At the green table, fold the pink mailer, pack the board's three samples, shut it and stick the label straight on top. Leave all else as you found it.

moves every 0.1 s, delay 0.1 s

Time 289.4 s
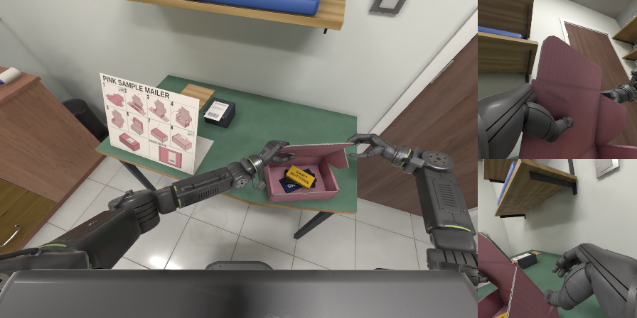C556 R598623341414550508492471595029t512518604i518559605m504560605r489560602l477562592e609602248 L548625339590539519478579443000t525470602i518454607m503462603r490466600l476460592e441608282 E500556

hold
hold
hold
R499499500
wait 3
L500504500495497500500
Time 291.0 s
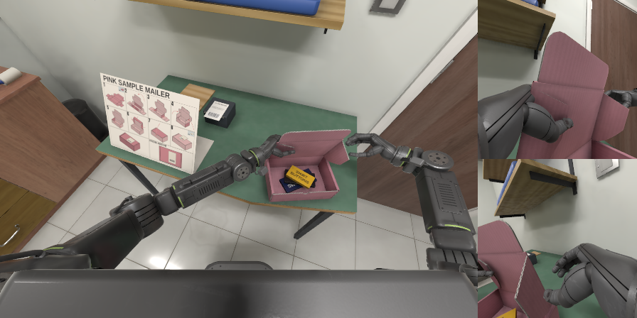C556 R598623341414550508492471595028t512519605i517559605m504560605r489560602l477562592e609602249 L548624343590544506479554418001t524470603i518454607m503460603r490465600l476460592e443610280 E500556

L500500507483500501500t495472486m502505497
L500501504487500501500
hold
Lt496471485i497523489m499508495
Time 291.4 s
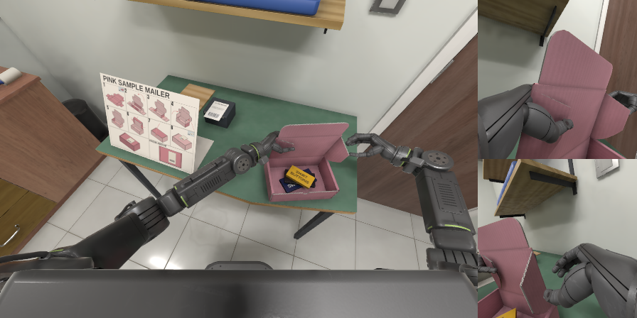C556 R598623341414550508492471595028t512519605i517559605m504560605r489560602l477562592e609602249 L548624345589545499479539410002t523471603i518454607m505458604r490465601l476460592e446612278 E500556

hold
hold
Lt497471485m502506497r501502499
R498499501499499500500
R495499509494496500500
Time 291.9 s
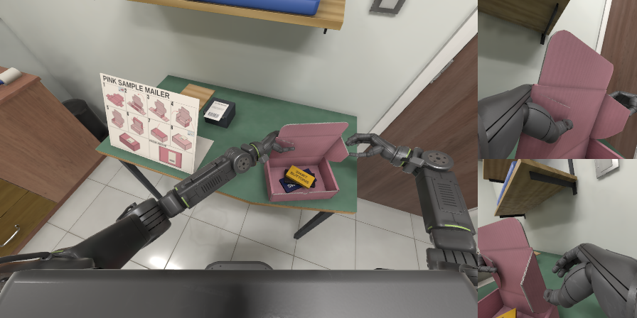C556 R598623341414550508492471595028t512519605i517559605m504560605r489560602l477562592e609602249 L548624345589545498479538410002t523471603i518454607m502459603r490464601l476460592e447613278 E500556

R491498517489493500500e506483531
R486497519488493500500e508480530
R481497513490494499500e509482519 Lt498471485i498522490
R476498505e506492505
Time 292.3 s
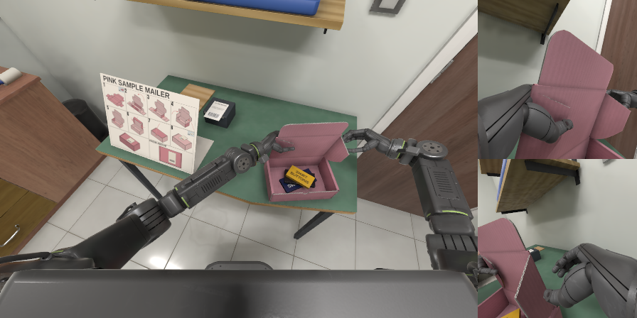C556 R595622346414550497486481597028t512519605i517559605m504560605r489560602l477562592e610599255 L548624345589545498479538410002t523471603i518454607m503459603r490464601l476460592e447613277 E500556

R473499499
R472499496
R472500495
R473500494t501500500
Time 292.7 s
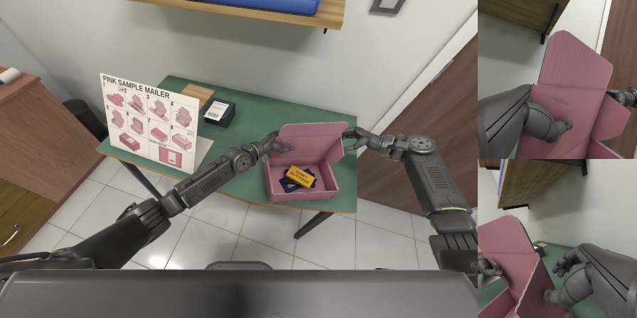C556 R587622346414551494483484597028t512519604i517559605m504560605r489560602l477562592e612597255 L548624345589545498479538410002t523471603i517454606m502459604r490464601l476460592e447613278 E500556

R475500494
R481500495t502500500 Lt499471485m502507496
hold
Rt503501500
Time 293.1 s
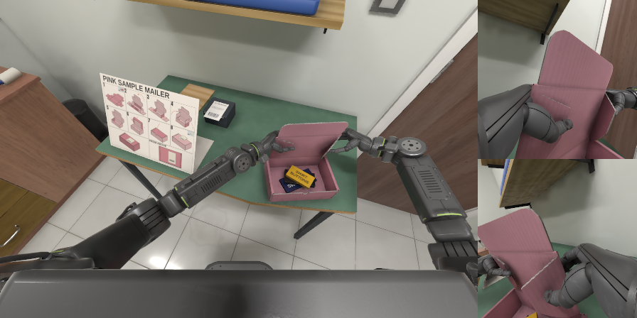C556 R580622344414551494483484597029t511518604i517559605m504560605r489560602l477562592e611599252 L548624345589545498479538410002t523471603i517454606m504458604r490464601l476460592e447613278 E500556

R498499499 Lt499471485m499510494
hold
hold
R498499500i500497500m500498500r500496500l500497500 L500501498i499521490m501507495
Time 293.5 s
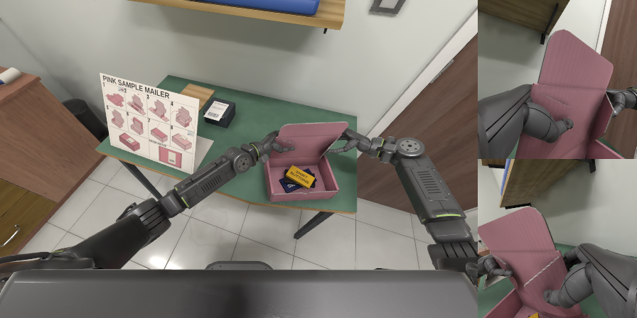C556 R579622344414551494483484597029t512518604i517559605m504560605r489560602l477562592e611599252 L548624345589545498479538410001t524471603i517455606m503460603r490464601l476460592e447613277 E500556

Rt501500500i500495500m500496500r500494500l500495500 Lm502506496
R498498501l500495500
R498498502i500495500m500496500r500494500l500495500
R498498503t501501500i500495500m500496500r500494500l500495500 Lm500508495
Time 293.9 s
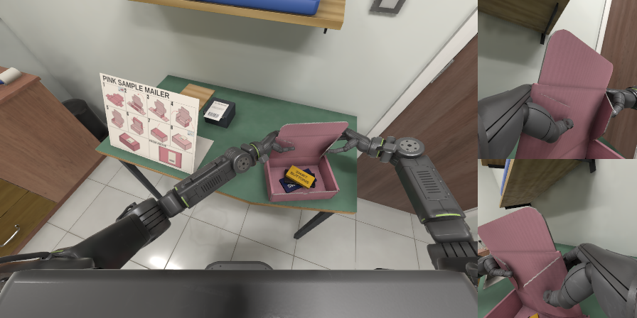C556 R579622345414551494483484597026t512517605i517555605m504557605r489554602l477557592e611599252 L548624345589545498479538410002t524471603i517454606m504458603r490464601l476460592e446612277 E500556

R498498504i500495500m500496500r500494500l500495500
R498499503i500495500m500496500r500494500l500495500
R498499502i500495500m500496501r500494500l500495500
Rt501503500i500495500m500496501r500494500l500495500
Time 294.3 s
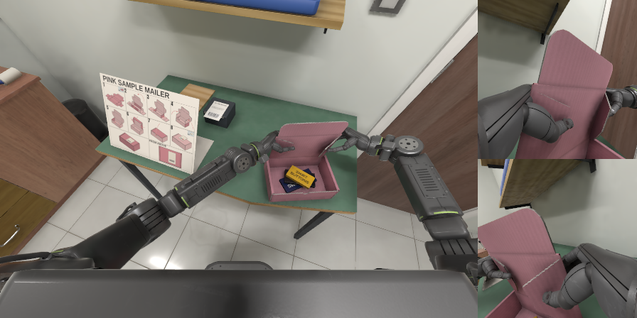C556 R579622346414551494483484597023t512515605i517549605m504552605r489547603l477551592e610599253 L548624345589545498479538410002t524471603i517454606m504458603r490464601l476460592e447612277 E500556

R499499500i500494500m500495500l500495500
Ri500499500m500494500r500498499l500495500
Rm500494499
Rt501507499i500500499m500497500r501498499 Lt500472485i498521491m500509495r501503498
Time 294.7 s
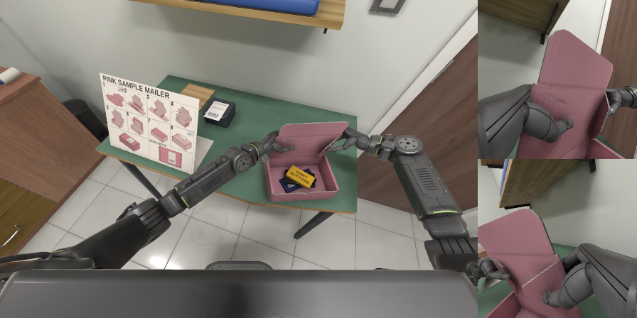C556 R579622346414551494484484597019t512514605i517546606m504546606r489543603l477545592e610599254 L548624345589545498479538410002t524471603i517454606m504458603r490464601l476460592e447613277 E500556

Rt502520496i500489496m500498498r501497499l500496500
Rt503532490i499482493m500495496r501496498l500497500
Rt504538484i498478490m500492494r501495498 Li497520491m499511493r500502499
Rt503528488i498481490m500494497
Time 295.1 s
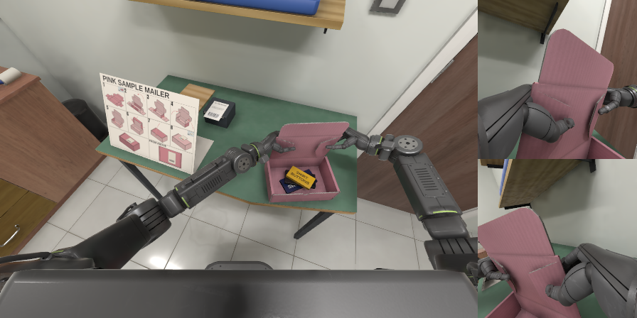C556 R579622346414551494484484597002t513527603i517542605m503542603r490541601l477541592e610599254 L548624345589545498479538410002t526471603i519455606m506459604r490465600l476460592e447613277 E500556

Ri498478489m501493498l500499500
Rt501518493i498482491m501496499r500498499 Lm500509494
Ri498483492
Rt501519493 Lm500508495
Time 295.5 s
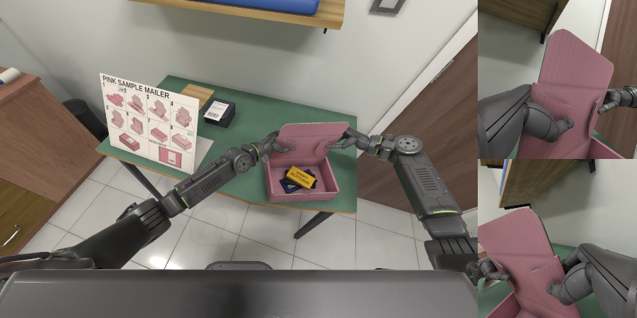C556 R579622346414551494484484597002t513527603i518541605m504541604r490540601l477540592e610599254 L548624345589545498479538410001t525471603i519455606m504460603r490465600l476460592e447613277 E500556

R499499498501500500500
hold
R499499497t501522492m500496498 Lm499512492
Rt501525489i497482490m500495497
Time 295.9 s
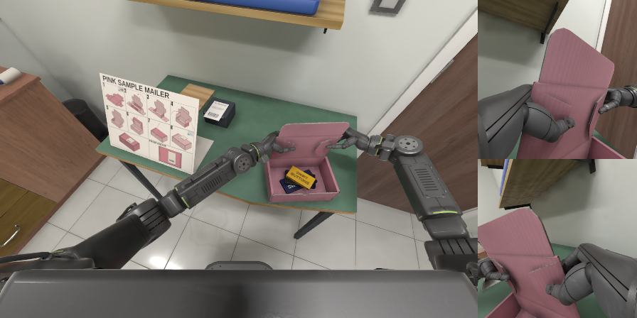C556 R579622346414551494484484597002t513526604i518541605m504541603r490539601l477540592e610599253 L548624345589545498479538410002t526471603i519455606m507459603r490465600l476460592e447613277 E500556

Rt502528487i497480489m501494497r501498499
Rt502529486i497479488m501494496 Li497519491m500508495r501502499
Lm501506496
Rt501523490i498482490m500495497r500499499
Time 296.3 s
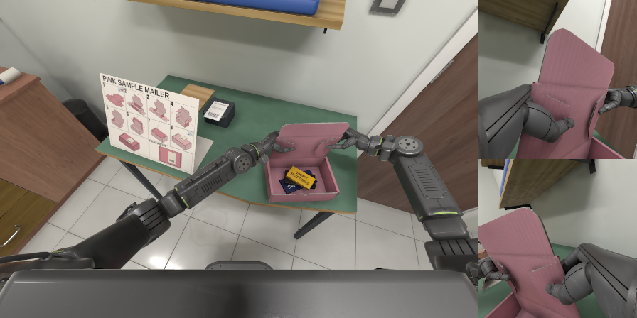C556 R579622346414550494484483597001t513527604i518541605m504540603r490539601l477540592e610600253 L548624345589545498479538410001t526471603i519455606m504460603r490465600l476460592e447613277 E500556

Rt500519493i498484492m501497498 Lm499511493
L500499499500501500500m499512492
R499500498502502500500 L503498499501504499500
R499500497504505500500 L507498500503507499500m500509494
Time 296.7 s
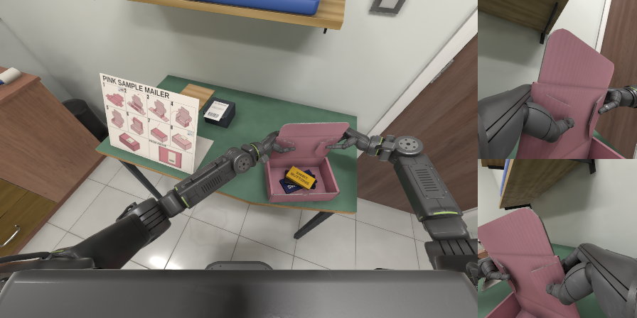C556 R579622346414550494484483597002t513527604i518541605m504541603r490539601l477540592e610600253 L548624345589545498478538410001t526471603i518455606m504460603r490465600l476460592e446612278 E500556

R500500496506507500500t500521492i498483492m500496498 L505499504505508500500m501507496
R499501495507508500500t500524489i498482490m500495497 L501502509505508501500m501505497
R498502494509510500500t502528487i498480489m500494497 L497504513507509501500m501503498
R496503490512512499500t502529486i498479488 L496504513511511500500
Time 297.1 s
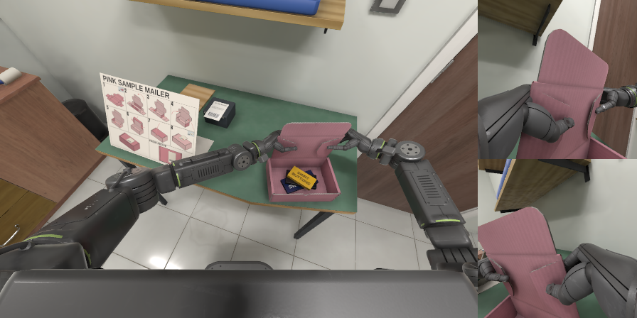C556 R580622345414551504491478597001t513527603i517541605m504540603r490539600l477540592e610601249 L550624346589545493472543414000t526470602i518455606m503461602r490467600l476460592e442599292 E500556

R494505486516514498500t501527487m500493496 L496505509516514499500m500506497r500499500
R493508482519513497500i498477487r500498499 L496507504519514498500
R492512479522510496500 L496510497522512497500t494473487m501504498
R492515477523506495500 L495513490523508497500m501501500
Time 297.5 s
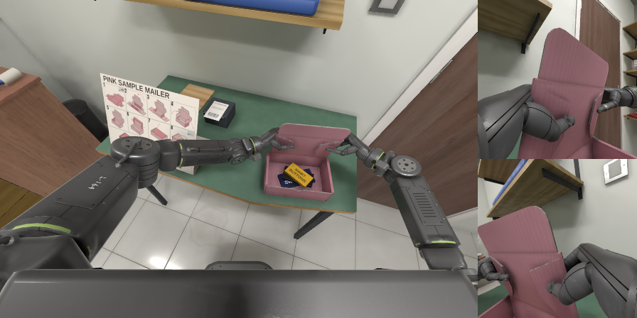C556 R579623343417550524504462592001t513529603i517543606m505542604r490540601l477540592e607606240 L549625349589545489462557427000t530469602i518456606m503463601r490466600l476460592e446584304 E500556

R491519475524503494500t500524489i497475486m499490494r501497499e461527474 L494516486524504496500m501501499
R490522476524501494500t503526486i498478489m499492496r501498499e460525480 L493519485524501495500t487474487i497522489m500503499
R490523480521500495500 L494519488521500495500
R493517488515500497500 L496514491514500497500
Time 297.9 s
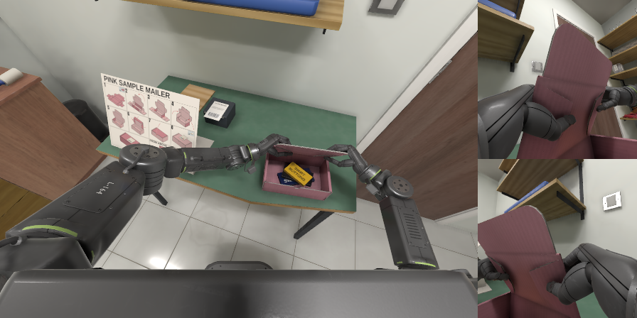C556 R578627337421546540505439579001t514529603i518543606m505542604r490541601l477540592e596614232 L548629345591542496463576446000t530469602i518454606m504459603r490465600l476460592e449589302 E500556

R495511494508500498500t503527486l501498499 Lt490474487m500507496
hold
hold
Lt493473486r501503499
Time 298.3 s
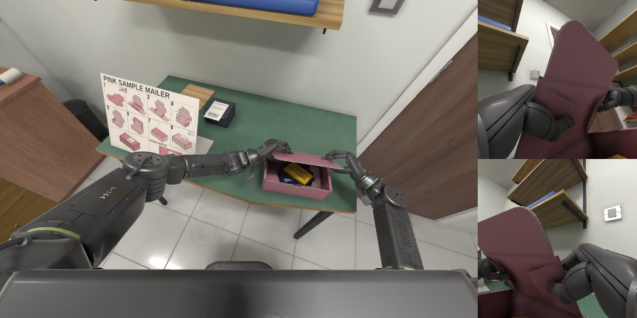C556 R577629334422544545503431572001t513529603i518543606m503543604r490542602l477540592e589618230 L547631343592540501465581454001t528470602i519455606m503459604r490463601l476460592e450592299 E500556

hold
Lt497483494i498514495m501504498r501502499
Lt499497499i500502499m500501499r500500499
L498503501t500501500i500499500m500499500r500499500l500499500
L498503500t499501500i500498500m500498500r499498500l500498500
L496503498498499501500t498501500i500495501m500498500r500498500l500497500
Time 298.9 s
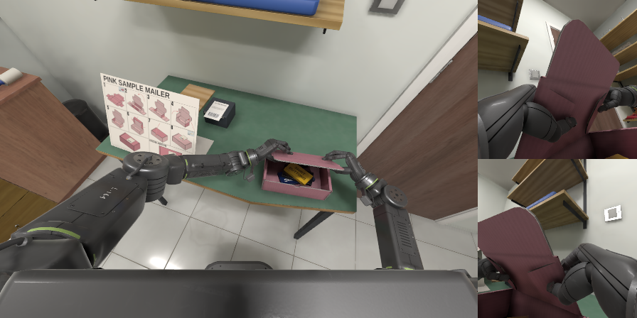C556 R577629334422544545503431572001t513529603i518542606m503542604r490542602l477540592e589618230 L547632343592540501465581454004t529473602i519454607m503458604r490462601l477460592e450592299 E500556

Rt503528486i498481491l500499500 L491502494494495501500t499502500i500495501m500497500r500497500l500497500
L486500491490491501500t495507500i500490499m499489500r499488501l500489501
L482497490486488501500t489514501i500485497m499483500r499480500l500481500
L480494490484486501500t486520501i500480494m500479500r501471498l500477500
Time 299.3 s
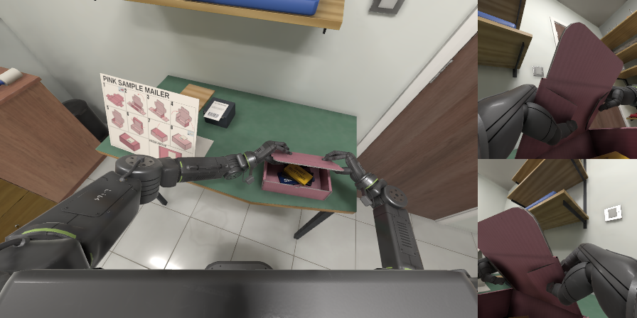C556 R577629334422544545503431572001t513528603i518542605m503542604r490542601l477540592e589618229 L545632341591541503467577446017t526478603i518446608m503449604r489453602l476452592e445593298 E500556

L479492490483486501500t486525499i499477495m500480500r501476499l501481500e461518476
L475493492484487501500t486524497i499485500m501485501r501486500l501485499e463516475
L465495497t492515497i499494502r500493501e463505482
L456497502494496501500t500500501i500501503m500497501r500497501e462493491
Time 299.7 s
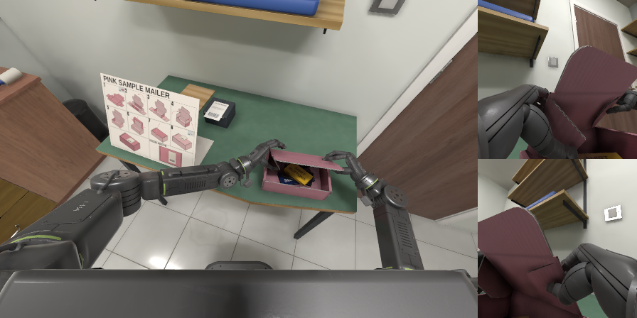C556 R577629334422544545503431572001t513528603i518542605m503542604r490542601l477540592e589618230 L538631339589544509475566429068t509506602i518423603m503427605r490427601l477428592e433599291 E500556

R497503502 L451496506497500503500t505491502
L455491509497503507500t505489503
L467484509496505513500t503492501
L479477509495506519500
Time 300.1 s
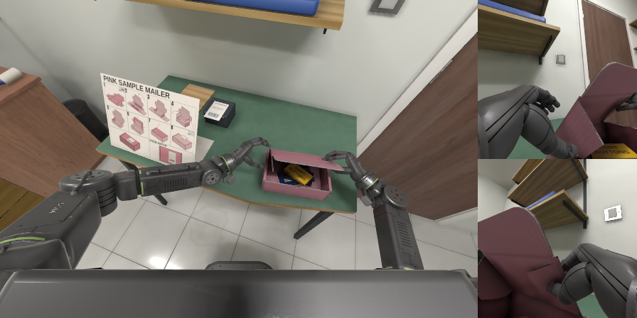C556 R577629334422544545503431572001t513528603i518542605m503542604r490542601l477540592e590618230 L524629340587548508472562426061t512499604i518425606m503425605r490425602l477426592e421595289 E500556

L489472507494508522500t500498500
L493470506494509523500
L494470505494509523500e499499500
L496473505494506523500
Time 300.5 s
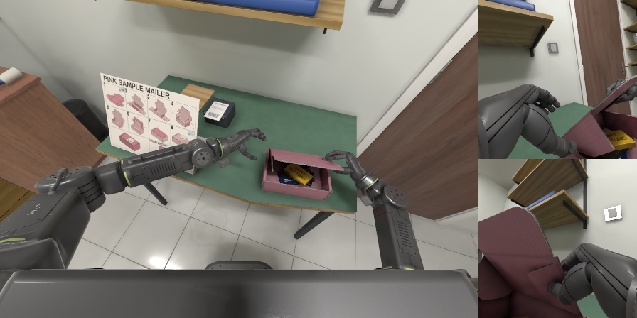C556 R577629334422544545503431572001t513528603i518542605m503542604r490542601l477540592e590618230 L520621342574567497453549426059t513496604i518425606m503425605r490425602l477426592e415591289 E500556

L502475502494499522500
Rt502529485m501492495r500498499 L509478499494492520500
L516480496495485517500
L520480495496480515500
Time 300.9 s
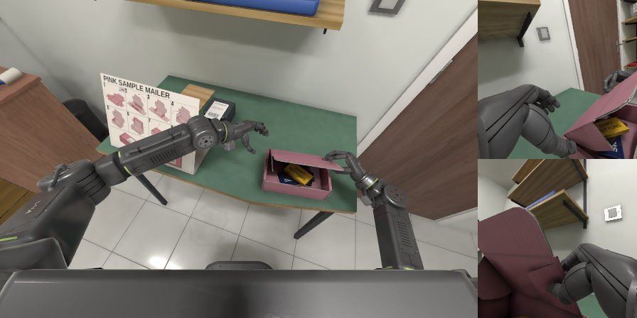C556 R577629334422544545503431572001t513528603i518542605m502542604r490542601l477540592e590618230 L521614342557582492444531423059t513496604i518425606m503425605r490425602l477426592e417590291 E500556

Ri498482491m502490495 L523481494497478514500
L525481493497477514500
L525482493497477514500
Rm499494497 L525482492497477514500e552492520
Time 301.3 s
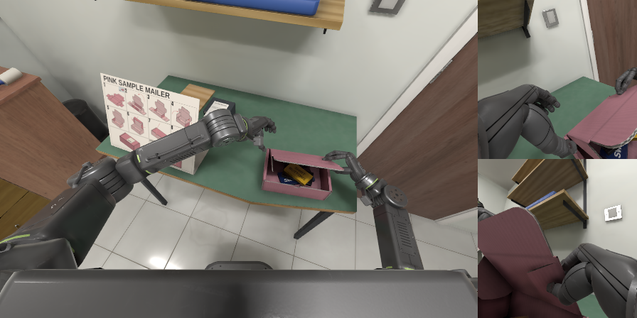C556 R577629334422544545503431572001t513528603i518542605m505542604r489542601l477540592e589618230 L528609341544590500459520411059t513496604i518425606m503425605r490425602l477426592e427592295 E500556

Rm499496498l499499499 L528481490497478514500e549468530
L531484489497480513500e545435541
Rm500492496 L537489489498484511500e547419541
L545496488499488508500e554421531
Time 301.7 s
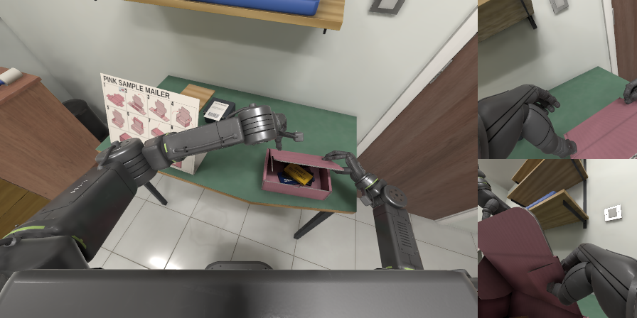C556 R577629334422544545503431572001t513529603i518542606m504543604r489542601l476540592e589618230 L537604338530595505478512403059t513496604i518425606m503425605r490425602l477426592e443585303 E500556

L554502485e564437516
Rm502490494l500499500 L563506481e570460502
Rm503489493 L567510477e571482491
L561510477500499500500e564496485
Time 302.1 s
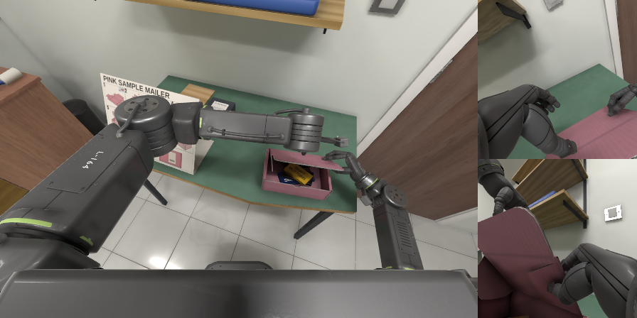C556 R577629334422544545503431572001t513529603i518542606m503542604r489542601l476541592e589618230 L554605333524597507486511402059t513496604i518425606m503425605r490425602l477426592e461564310 E500556

Rm501491495 L541508483
L521504490
Rt502529485m502490494
hold
